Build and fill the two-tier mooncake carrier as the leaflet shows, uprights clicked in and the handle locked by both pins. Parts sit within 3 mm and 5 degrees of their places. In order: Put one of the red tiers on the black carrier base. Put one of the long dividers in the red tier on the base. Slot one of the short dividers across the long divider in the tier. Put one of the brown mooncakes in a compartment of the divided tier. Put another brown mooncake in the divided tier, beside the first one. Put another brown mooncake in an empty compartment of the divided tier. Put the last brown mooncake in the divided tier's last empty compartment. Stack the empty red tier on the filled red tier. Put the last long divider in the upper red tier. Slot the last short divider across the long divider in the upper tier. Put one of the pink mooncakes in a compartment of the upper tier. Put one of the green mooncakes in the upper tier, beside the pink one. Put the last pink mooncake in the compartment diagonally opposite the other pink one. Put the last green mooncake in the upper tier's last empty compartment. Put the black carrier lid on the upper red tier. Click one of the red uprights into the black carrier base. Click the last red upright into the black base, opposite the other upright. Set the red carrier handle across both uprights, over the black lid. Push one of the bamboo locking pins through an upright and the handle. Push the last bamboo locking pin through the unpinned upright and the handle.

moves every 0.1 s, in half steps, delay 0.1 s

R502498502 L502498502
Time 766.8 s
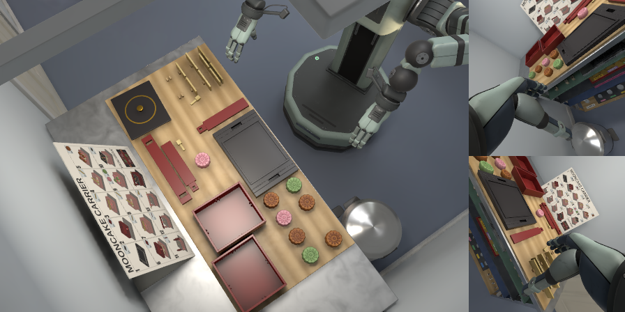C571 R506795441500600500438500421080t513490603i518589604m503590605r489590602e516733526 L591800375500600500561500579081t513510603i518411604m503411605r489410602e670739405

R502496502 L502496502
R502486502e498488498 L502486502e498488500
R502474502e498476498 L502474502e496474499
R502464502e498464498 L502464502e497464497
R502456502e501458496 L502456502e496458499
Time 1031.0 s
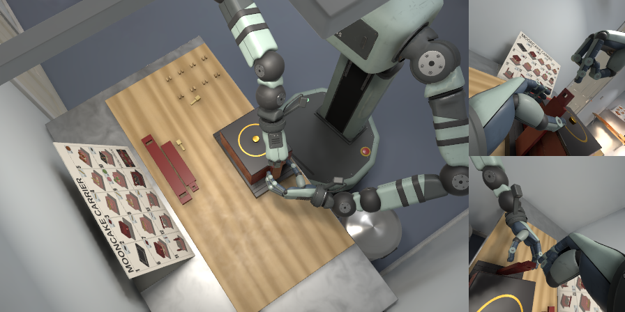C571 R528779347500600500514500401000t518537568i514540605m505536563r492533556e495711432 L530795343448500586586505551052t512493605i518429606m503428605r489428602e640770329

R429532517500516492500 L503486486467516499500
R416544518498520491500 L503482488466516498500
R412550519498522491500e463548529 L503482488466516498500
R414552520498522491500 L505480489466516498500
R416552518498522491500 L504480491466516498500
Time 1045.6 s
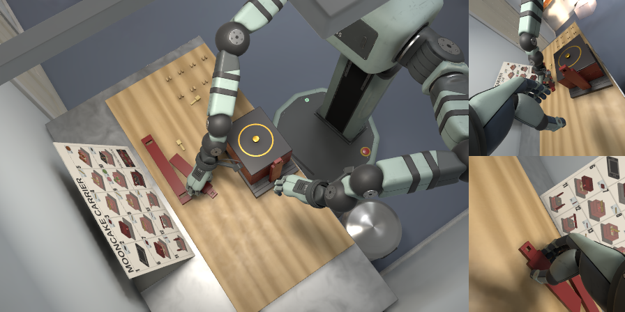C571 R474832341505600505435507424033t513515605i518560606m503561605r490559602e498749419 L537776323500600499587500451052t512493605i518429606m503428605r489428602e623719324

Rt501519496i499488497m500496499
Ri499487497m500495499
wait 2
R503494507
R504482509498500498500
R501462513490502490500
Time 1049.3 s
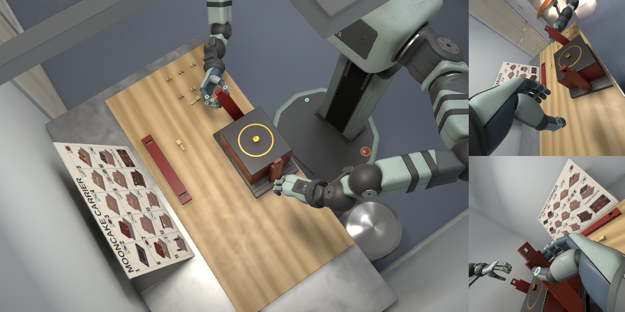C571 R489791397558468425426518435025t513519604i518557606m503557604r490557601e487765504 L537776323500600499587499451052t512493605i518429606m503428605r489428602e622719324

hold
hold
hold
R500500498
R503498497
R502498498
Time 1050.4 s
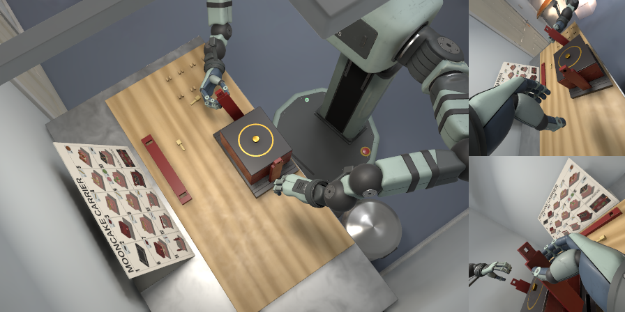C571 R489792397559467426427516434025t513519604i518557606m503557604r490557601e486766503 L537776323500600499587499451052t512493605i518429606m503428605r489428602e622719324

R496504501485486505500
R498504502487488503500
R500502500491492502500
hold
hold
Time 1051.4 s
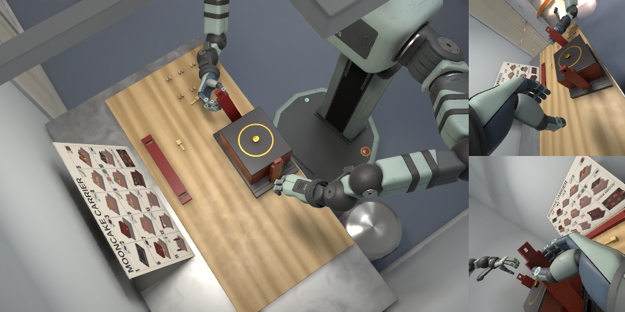C571 R488794397566462436432507427025t513519604i518557606m503557604r490557601e487772497 L537776323500600499587499451052t512493605i518429606m503428605r489428602e622719324

R498514500t502519495m501498500r500500501
R494510501
R491506502
R487504503t502518495r500498499
R483502504
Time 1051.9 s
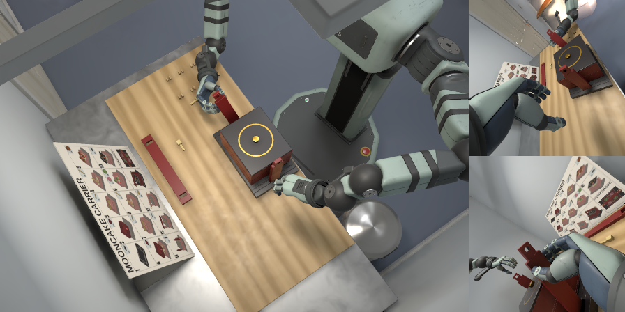C571 R486797397566461436433507426025t514519605i518557606m504558605r490557602e487774495 L537776323500600499587499451052t512493605i518429606m503428605r489428602e622719324

R485502503
R491500502500500502500
R509498506497504512500
R525494510495506521500
R538494504498506528500
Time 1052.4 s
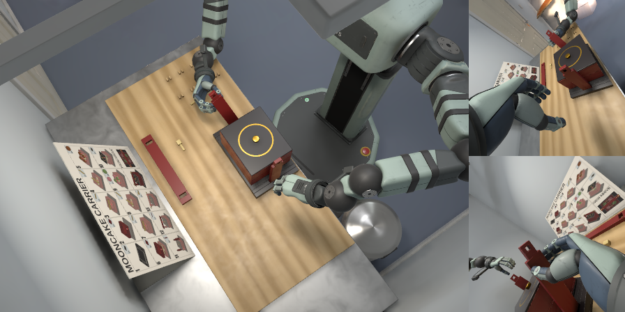C571 R486797398568465435431500428025t515519605i517557606m504557605r490556601e487773496 L537776323500600499587499451052t512493605i518429606m503428605r489428602e622719324

R544494497503506531500
R538496486513504525500
R528498477519502517500t498518495
R524500475521500515500
R526504477520498513500t496518495
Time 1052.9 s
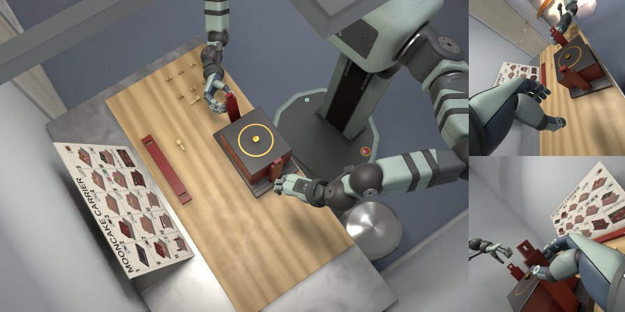C571 R495796394571487431430493429025t517519605i518557606m504557605r490556601e484766498 L537776323500600499587499451052t512493605i518429606m503428605r489428602e622719324

R518506485515500507500t497517495m500496499
R509508496
hold
hold
R502494502
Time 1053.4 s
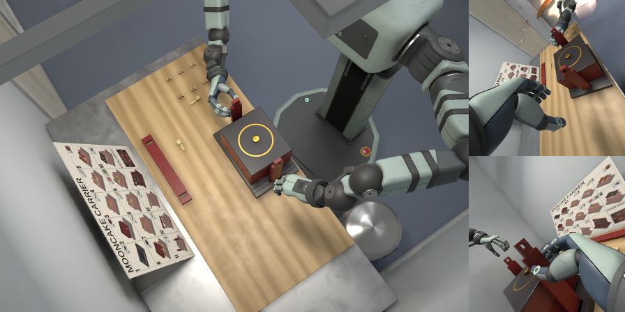C571 R497797392571493430430494429025t516520605i518557606m504557605r489556601e484764499 L537776323500600499587499451052t512493605i518429606m503428605r489428602e622719324

R502484502500498498500
R492486506494500488500t501517495
R483494513488500479500
R478500516486500472500
R476500515484500472500t504518495e512536494
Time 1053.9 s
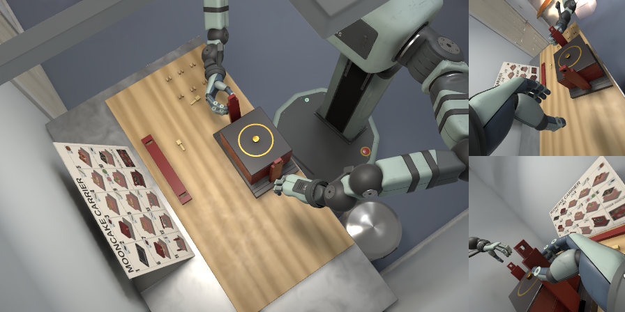C571 R493794394570479431430500429025t514519605i518557606m504557605r489556602e485766498 L537776323500600499587499451052t512493605i518429606m503428605r489428602e622719324

R478502516484500472500e512538492
R480502516485502474500
R490498510491500484500
hold
R502498500
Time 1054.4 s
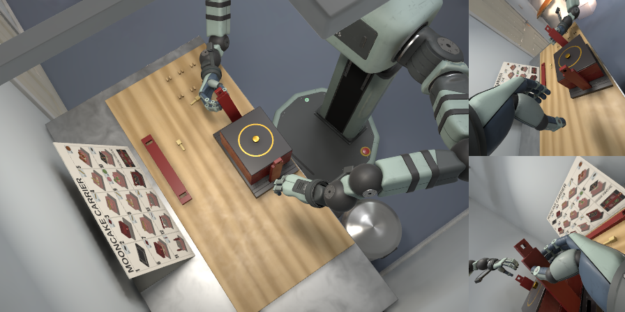C571 R489794397564461434430505429025t515519605i518557606m504557605r489556601e487772497 L537776323500600499587499451052t512493605i518429606m503428605r489428602e623720324

hold
R502500500
R502508500502500500500
R500518498504500501500
R500520498
R498516500t504518495
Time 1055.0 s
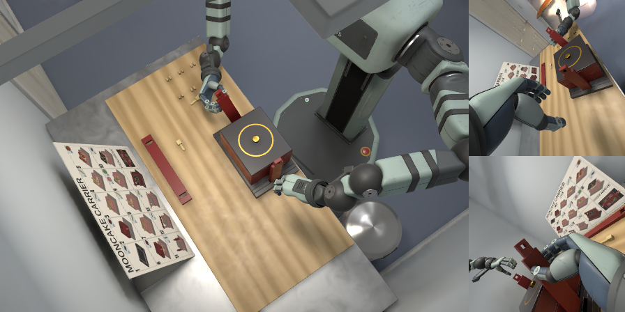C571 R488797397564462433430506429025t515519605i518557606m504557605r489556601e487774496 L537776323500600499587499451052t512493605i518429606m503428605r489428602e622720324

R496510501
R491506502
R485504505
R483502504
R485500503
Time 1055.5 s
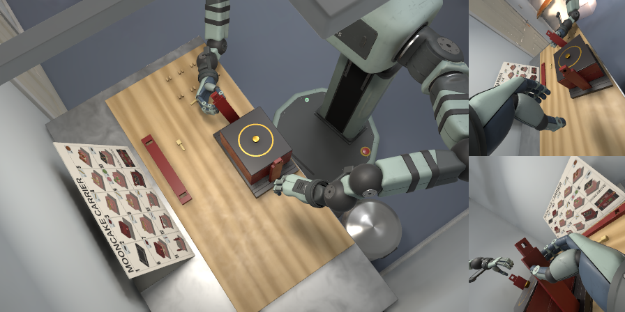C571 R485800397564462434430506429025t517519605i518557606m504556605r490555601e487775495 L537776323500600499587499451052t512493605i518429606m503428605r489428602e622720324

R493500503500500502500
R509498506498502510500
R525496510495506521500
R536494506500508529500
R542492497506506530500
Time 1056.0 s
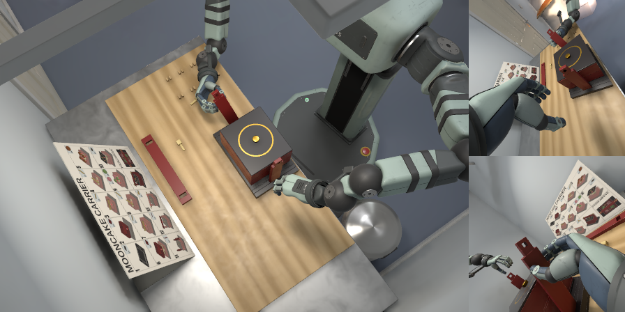C571 R488800398566470431427496432025t517519605i518557606m504556605r490555601e487774496 L537776323500600499587499451052t512493605i518429606m503428605r489428602e623720324

R536494487511502525500
R527496481516500518500
R524496477520500513500
R523498479520500513500
R517498487
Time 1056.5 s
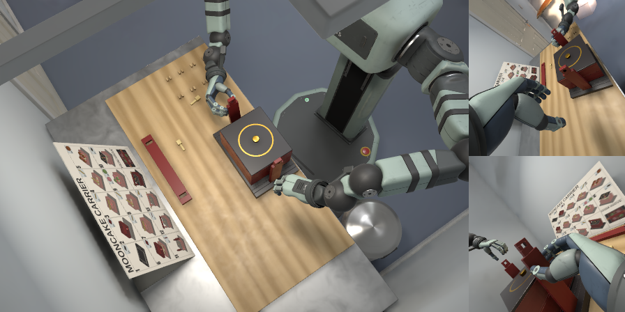C571 R496799393569492428428493431025t517519605i518557606m504556605r490555601e484766498 L537776323500600499587499451052t512493605i518429606m503428605r489428602e622720324

R509500498503500503500
hold
hold
hold
Lt504498500i500497499m500499500
Lt526484499i501485497m500491501r500496500
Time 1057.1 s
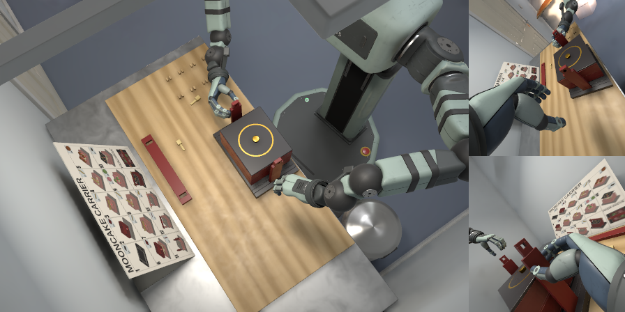C571 R497800392569494428428493431025t516519605i518557606m504556605r490555601e484765498 L537776323500600499587499451052t513493605i518428605m503428605r489428602e623720324

Lt543463488i502471492m500472499r499488499
Lt541446473i503463484m500455489r498471494
Lt515439462i503468480m500459484r496457482
Lt491451467r497465482
Lt484473482m500491492
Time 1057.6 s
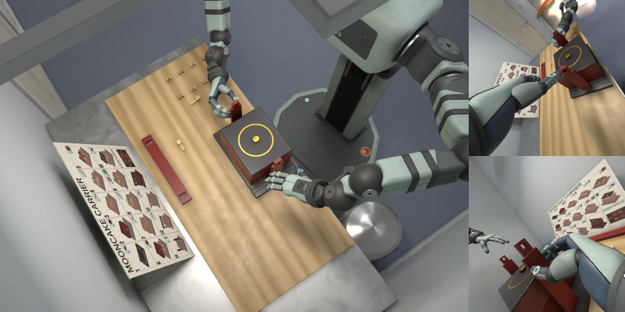C571 R497800392569494428428493431025t516519605i518557606m504556605r490555601e484765498 L537776323500600499587499451030t560423568i522383586m503378593r486384588e623720324

Lt491492495i500500501m500498498
Lt497505505i495519515m500517510r500503503
Lt495517511i492546524m500557513r502542518
Lt487528510i493566518m501581486r505577502
Lt477536502i498559505m502564463r505576468
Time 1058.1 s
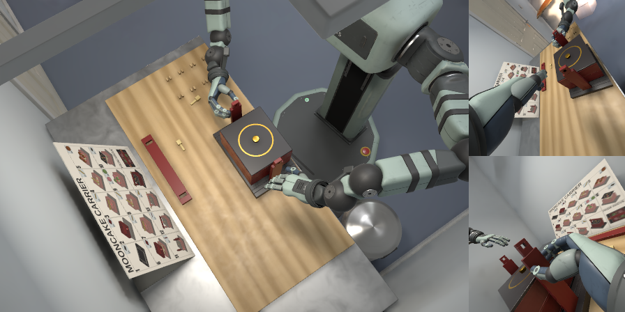C571 R497800392569494428428493431025t516519605i518557606m504556605r490555601e484765498 L537776323500600499587499451000t540434574i513436608m504448593r490441596e623720324

Lt477531495i501535498m501530464r503543455
Lt483521495i501513497
Lt490511497i500504499m501502494
Lm501500495
L498498510t498501498r500500499
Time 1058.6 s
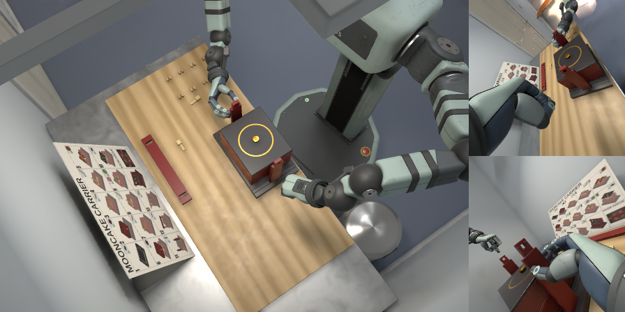C571 R497800392569494428428493431025t516519605i518557606m504556605r490555601e484765498 L537776323500600499587499451000t519462569i514459605m505464564r491467556e623720324

R504502501498498500500 L490496525500502500500t499501499
R502502500498498502500 L478492542
L468490559
L459488573500502502500e463500502
L455488582
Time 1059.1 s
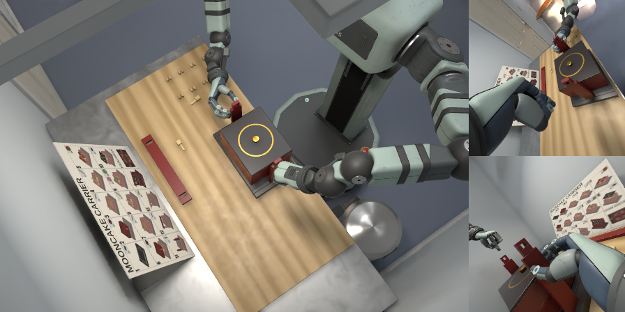C571 R497800392570494429428492431025t517519605i518557606m504556605r490555601e484766497 L530775335500600499586499450000t518463568i514459605m506463562r491466556e617719325

L454488586
L454488588500502500500
L454488588
L452490588502502500500
L452490588e431496524
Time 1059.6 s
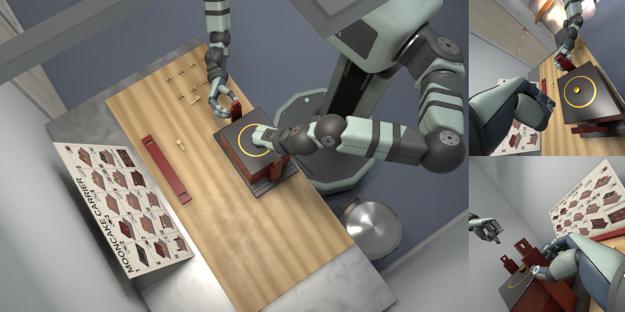C571 R497800392570494429428492431025t517519605i518557606m504556605r490555601e484766497 L515772361500600499586499448000t518463568i514459605m506463562r491466556e602715329

R504500501 L454492586500502500500
L454496586
L454498586500502502500
L455502584
L457512581502502500500e433510542
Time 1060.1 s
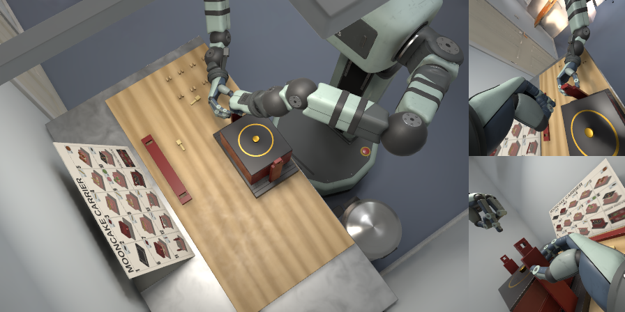C571 R497800392570494429428492431025t517519605i518557606m504556605r490555601e484766497 L503772382500600498585499447000t518463568i514459605m506463562r491466556e584713339

L468524562e446520533
L486538534e468524515
L498534510500500502500e485520503
L504516501
hold
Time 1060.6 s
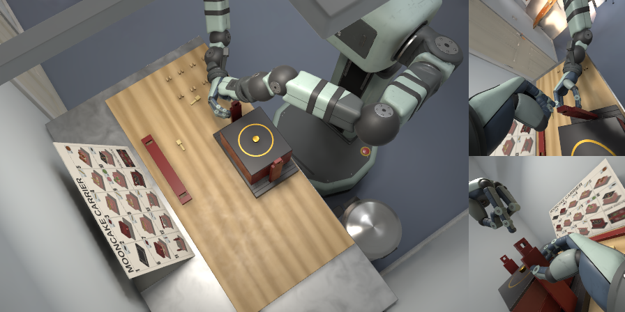C571 R497800392570494429428492431025t517519605i518557606m504556605r490555601e484766497 L498779391500600498585499447000t518463568i514459605m506463562r491466556e576717343

hold
hold
hold
L502500498
L505500495
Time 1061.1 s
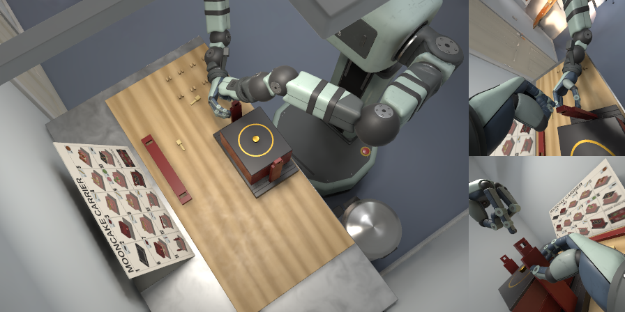C571 R497800392570494429428492431025t517519605i518557606m504556605r490555601e484766497 L498779391500600498585499447000t518463568i514459605m506463562r491466556e576717343

hold
L505498497
hold
hold
L504510501
L504522501500502500500
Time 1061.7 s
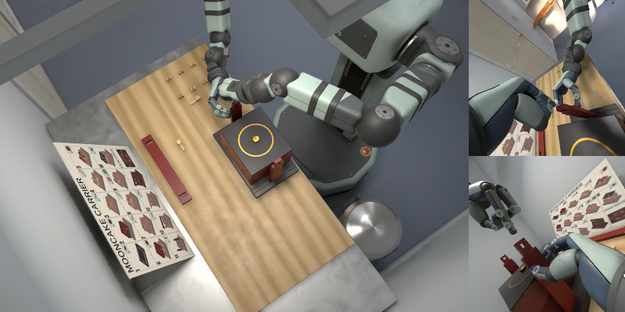C571 R497800392570494429428492431025t517519605i518557606m504556605r490555601e484766497 L498779390500600498585499447000t518463568i514459605m506463562r491466556e576717343

L504522499
L504516499
L504516499
L504520499
L505524497
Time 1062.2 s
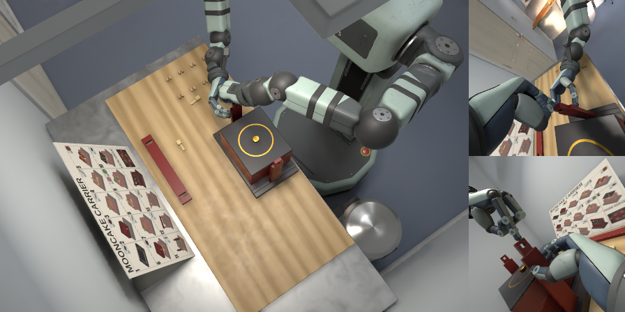C571 R497800392570494429428492431025t517519605i518557606m504556605r490555601e484766497 L498783391499600499584500446000t518463568i515463604m506463562r491466556e575719342

L505528497
L507530495
L509530496
hold
R500498500 Li499494502
Li499493502
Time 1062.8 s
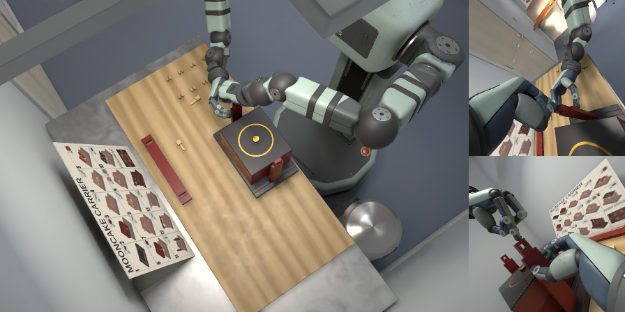C571 R497800392570494429428492431025t517519605i518557606m504556605r489555601e484766497 L497783391498600499584501446000t518464568i515464603m506463562r491466556e575720342

Li498490503
Li498489503
hold
Rt502516496i500490497m500498499 L509528496i498489503
Rt502513497i500492498m499499500 L509522496i498488504
Rt502510498i500493499m499500500 L509512496
Rt501509498 L509502498i499491503
Rt500507499i499494499r500501501 L507492497i499491503
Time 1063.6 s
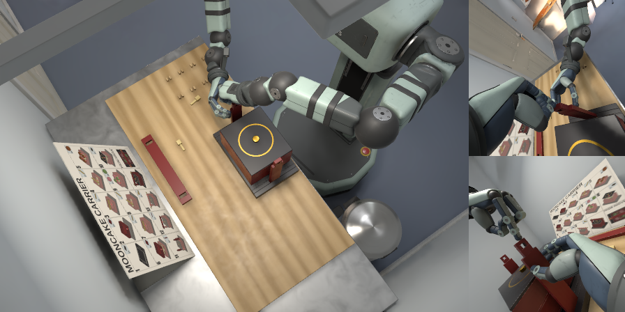C571 R497800392570494429428492431025t517519605i518557606m503557605r489555601e484766497 L498783390500600499584499446000t518463568i514459605m506463562r491466556e575719342

R502496500 L504480499i499492502
R504492501t496506499m501500500 L504472501i499500500
R504490501i500495499r500499500 L506480501i500504499
R504490501t498506499i500496499 Li501507498
Rt501505499
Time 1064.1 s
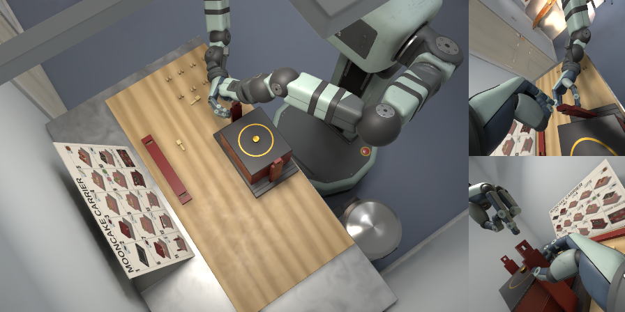C571 R497799392570494429428492431026t512518605i517557606m504557605r489556602e484765498 L499779390500600498584499446000t518463568i514457606m506463562r491466556e576716343

hold
Rt503505499r500499500 Li500501500
Li500501500
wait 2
Rt501503500i500498500
Rt499500500i500499500
Rt500499500i500501500m500501500r500501500
hold
Rt500498500i500501500m500502500r500502500
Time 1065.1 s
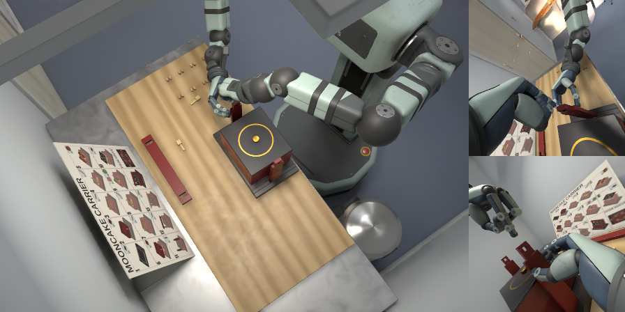C571 R497798392570494429428492431029t513517605i517559606m504558605r489556602e484765498 L499779390500600498584499446000t518463568i514460605m506463562r491466556e576716343

Rt500498500i500501500m500502500r500502500
Rt500495500i500506500m500505500r500506500
Rt500493500i500510499m500508500r500511500
Rt500491500i500511499m500510500r500512500
Rm500508500r500510500
hold
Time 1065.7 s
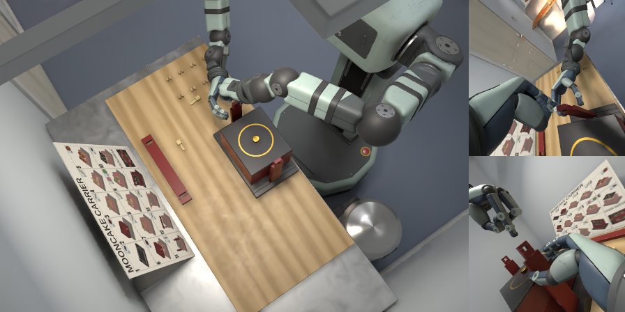C571 R497799392570494429428492431049t513508605i517570605m504569605r489570602e484765498 L499779390500600498584499446000t518463568i514460605m506463562r491466556e576716343

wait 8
R504498499
hold
hold
hold
R491500512i500499500r500499500 L502492500e498504502
R479500520502500502500t500504500i500497500m500499500 L505484497
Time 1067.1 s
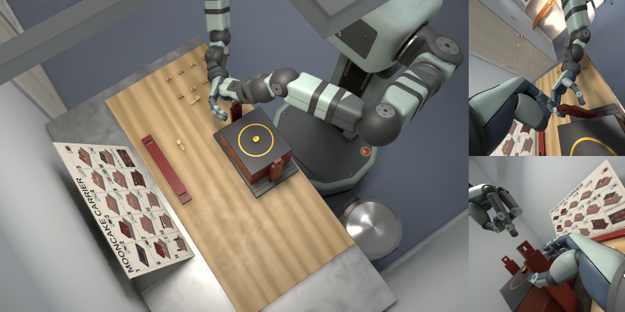C571 R497799392570494429429492430052t513506605i517571605m504571605r489572602e484765498 L499779390500600498584499446000t518463568i514460605m506463562r491466556e576716343

R470504508512502509500t500501500i500499500 L515480479
R464508488523504517500t500501500i500499500 L528482455500498500500
R463510475528506521500i500501500 L542488431
R464510469530506521500e491476494 L552492415500498500500e561506456
R464510467530504521500e490480488 L553494411
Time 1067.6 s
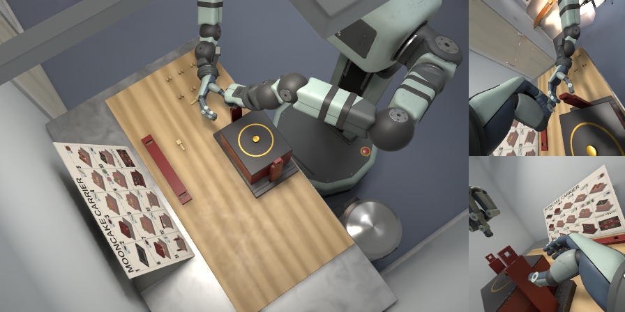C571 R487802391567515427427495432049t513508605i517570605m504570605r489571602e482758499 L505775379500600498585499447000t518463568i514460605m506463562r491466556e588715335

R462512469530504523500 L554496414500498500500
R462512469530504523500 L554498414
R464512467530506523500 L555498412500498500500
R467512466530506521500 L553498411500498500500
R467512466528504521500 L553500411
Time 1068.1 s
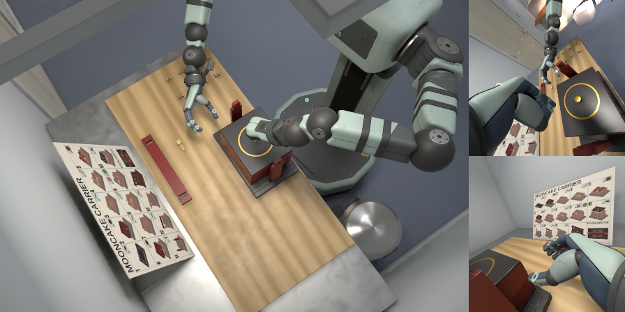C571 R476807382558547434425498434049t513508605i517570605m504570605r489571602e479752492 L519774355500600499586500448000t518463568i514460605m506463562r491466556e607717327

R467512466528504521500 L555502412498498500500e553514485
R467512466530504523500 L554502414
R467512466530506523500 L552504415500498500500
R467512466530506521500 L549506417500496500500
R467514466530504521500 L542508433
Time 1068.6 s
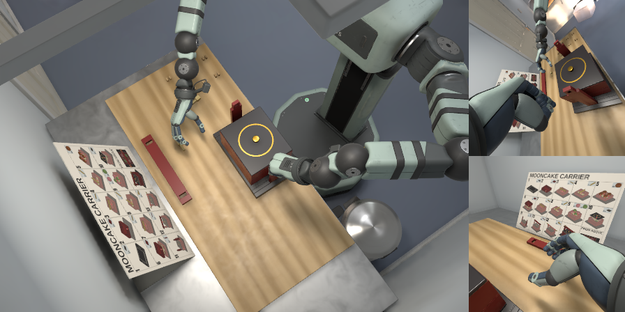C571 R466812373543574448423501437049t513508605i517570605m504570605r489571602e476746477 L532775331499600499586500450000t518463568i514460605m506463562r491466556e621719324

R467514466528504523500e499488420 L531508454
R466516468528504523500e505490421 L517506477
R466516468530506521500e511490414
R467516466530506521500 L502498502
R469518466530504523500
